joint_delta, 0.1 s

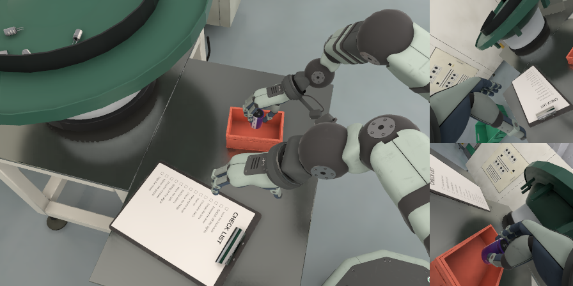R joints 117 9 -40 99 -64 24 -37, 551 -326 90, 25 10 -96, 90 33 27, 27, tips 13 18 104, 18 56 105, 3 60 105, -10 54 102. L joints 149 1 58 94 57 -20 2, 507 -7 333, 0 0 -100, -100 0 0, 81, tips 13 10 103, 18 -89 104, 3 -89 105, -11 -90 102. Torso joints 554. Camera 459 278 920, 18 -51 -84, -96 -28 -4

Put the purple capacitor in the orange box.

R458512518477506524492485t500513497i500494498m501493498r500499499 L501500500499500498499500 T499
